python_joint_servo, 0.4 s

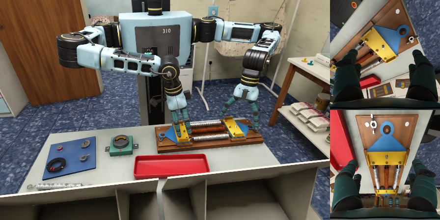R joints 96 20 -101 100 95 -68 -97, 425 32 76, 1 20 -98, -100 7 0, 112, tips 19 -66 131, 19 66 131, -19 66 131, -19 -66 131. L joints 86 72 -90 119 86 -76 -85, 443 263 76, 14 -12 -98, 66 75 0, 112, tips 19 66 131, 19 -66 131, -19 -66 131, -19 67 131. Torso joints 652. Base. Camera 997 -133 535, -81 15 -56, 19 98 -1
right.servo_j([1.673, 0.351, -1.762, 1.751, 1.664, -1.195, -1.698])
right.gripper.move(0.112)
right.move_thumb(0.019, -0.066, 0.131)
right.move_index(0.019, 0.066, 0.131)
right.move_middle(-0.019, 0.066, 0.131)
right.move_ring(-0.019, -0.066, 0.131)
left.servo_j([1.493, 1.263, -1.570, 2.069, 1.497, -1.332, -1.483])
left.gripper.move(0.112)
left.move_thumb(0.019, 0.066, 0.131)
left.move_index(0.019, -0.066, 0.131)
left.move_middle(-0.019, -0.066, 0.131)
left.move_ring(-0.019, 0.067, 0.131)
torso.move(0.652)
base.move(0.000, 0.000, 0.000)

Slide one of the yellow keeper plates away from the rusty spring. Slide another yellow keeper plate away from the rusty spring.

right.servo_j([1.643, 0.319, -1.770, 1.736, 1.639, -1.131, -1.678])
left.servo_j([1.477, 1.223, -1.578, 1.985, 1.671, -1.311, -2.318])
left.move_thumb(0.019, 0.067, 0.131)
left.move_ring(-0.019, 0.066, 0.131)
torso.move(0.651)
